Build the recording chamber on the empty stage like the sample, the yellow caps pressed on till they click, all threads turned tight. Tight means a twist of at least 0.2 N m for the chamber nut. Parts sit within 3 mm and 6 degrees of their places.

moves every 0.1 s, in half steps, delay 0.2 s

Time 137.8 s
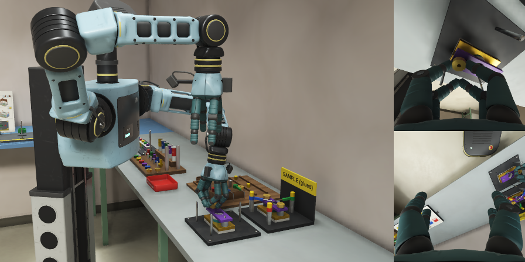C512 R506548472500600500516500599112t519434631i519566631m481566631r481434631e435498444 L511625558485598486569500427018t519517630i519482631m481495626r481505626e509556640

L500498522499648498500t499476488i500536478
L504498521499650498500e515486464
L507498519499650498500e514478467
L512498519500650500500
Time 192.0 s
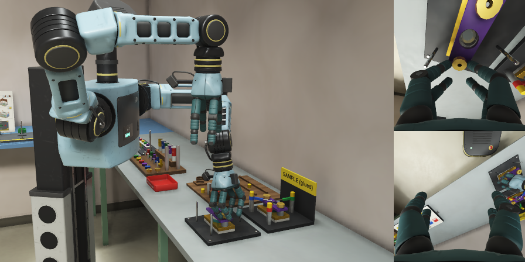C512 R506548472500600500516500599112t519434631i519566631m481566631r481434631e435498443 L525625538514598485573500568024t519520631i519479631m481480631r481520631e516545619

L493500497500528500500t500483492i500525489m500520489r500480489
L488500496500572500500t500468482i500543472m500538472r500462472
L485500495499614498500t500458472i500551454m500544455r500456455
L481498496499636498500i500550455m500539460r500460460
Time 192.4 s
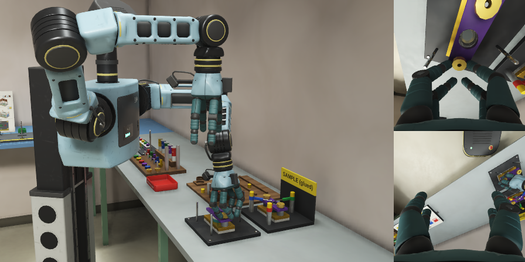C512 R506548472500600500516500599112t519434631i519566631m481566631r481434631e435498443 L525625538513598485575500566021t519519631i519482631m481491630r481509630e516545619

L478498500499644498500t500461473r500461460
L478498502500646500500e501506497
L479498509500648500500e502508484
L480498510500648500500
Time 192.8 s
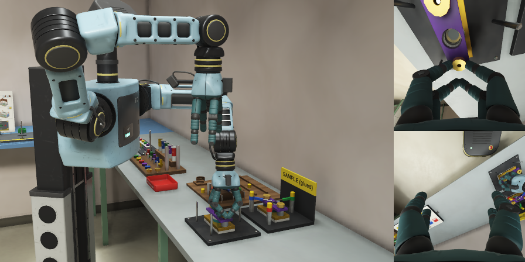C512 R506548472500600500516500599112t519434631i519566631m481566631r481434631e435498443 L523625537501598479600500502017t519516630i519483631m481496627r481504627e516546621

L484498515500648500500
L486498519500646500500
L490498521500646500500
L494498520500646500500
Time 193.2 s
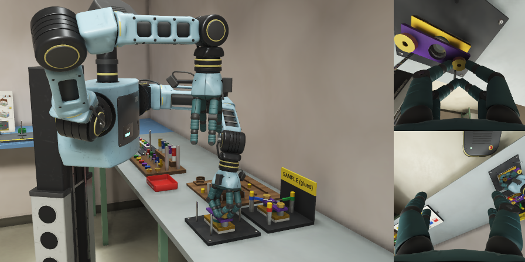C512 R506548471500600500516500599112t519434631i519566631m481566631r481434631e435498443 L519625538485598486567500426017t519516630i519482631m481496627r481504627e516548618

L498498523500648500500
L502498522497648499500
L506498520497646499500
L511498517500646500500
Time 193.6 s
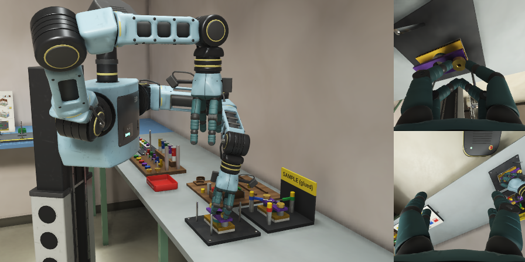C512 R506548471500600500516500599112t519434631i519566631m481566631r481434631e435498443 L518625541479598503490501401017t519516630i519482631m481496627r481504627e517549613

L511498514500638500500
L514498510500626500500t499462475i500550454e500484478
L512498507500604500500
L510498505500582500500
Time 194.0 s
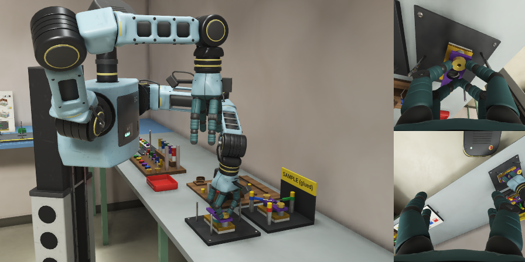C512 R506548472500600500516500599112t519434631i519566631m481566631r481434631e435498443 L520625545488598517419500441017t519516630i519482631m481496627r481504627e517548608

L507498503500556500500
hold
hold
hold
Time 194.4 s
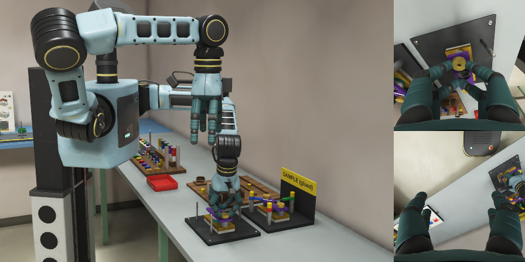C512 R506548472500600500516500599112t519434631i519566631m481566631r481434631e435499444 L522625546498598521401500489017t519516630i519482631m481496627r481504627e517546606

hold
L503498501498526501500
L506498501498550501500
L508498502500564500500
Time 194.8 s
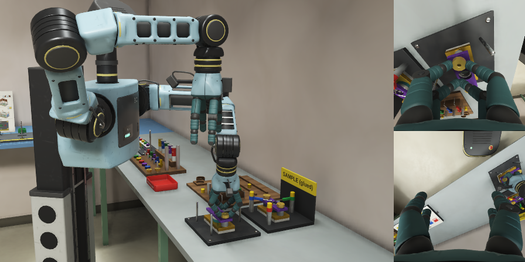C512 R506548472500600500516500599112t519434631i519566631m481566631r481434631e435499444 L522625546499598521400500494018t519516630i519482631m481496627r481504627e517546606

L507498500500558500500
L504498500500540500500
hold
hold
